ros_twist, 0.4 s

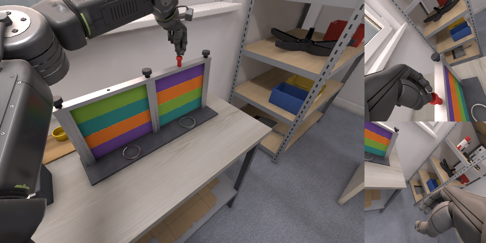R 443 -259 324, 0 0 -100, 99 15 0, 21, tips 13 22 104, 20 56 105, 6 57 106, -8 34 55, -18 33 50. L 682 234 282, 1 0 -100, -100 4 -1, 0, tips 13 -35 103, 20 -48 105, 5 -48 105, -8 -34 52, -18 -33 47. Base. Head 20 41. Camera 132 28 499, 71 25 -66, 34 -94 0

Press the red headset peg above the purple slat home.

right_twist: {linear: {x: 0.001, y: 0.000, z: 0.000}, angular: {x: 0.00, y: 0.00, z: 0.00}}
right_gripper: {position: 0.022}
right_thumb: {thumb_x: 0.000, thumb_y: 0.000, thumb_z: 0.000}
right_index: {index_x: 0.000, index_y: 0.000, index_z: 0.000}
right_middle: {middle_x: 0.000, middle_y: 0.000, middle_z: 0.000}
right_ring: {ring_x: 0.000, ring_y: 0.000, ring_z: 0.000}
right_little: {little_x: 0.000, little_y: 0.000, little_z: 0.000}
left_twist: {linear: {x: 0.000, y: 0.000, z: 0.008}, angular: {x: 0.00, y: 0.00, z: 0.00}}
left_gripper: {position: 0.032}
left_thumb: {thumb_x: 0.000, thumb_y: 0.020, thumb_z: -0.001}
left_index: {index_x: 0.000, index_y: -0.011, index_z: 0.000}
left_middle: {middle_x: 0.000, middle_y: -0.012, middle_z: -0.001}
left_ring: {ring_x: 0.000, ring_y: 0.000, ring_z: 0.004}
left_little: {little_x: -0.001, little_y: 0.000, little_z: 0.002}
cmd_vel: {linear: {x: 0.000, y: 0.000}, angular: {z: 0.000}}
head: {pan: 0.00, tilt: 0.00}
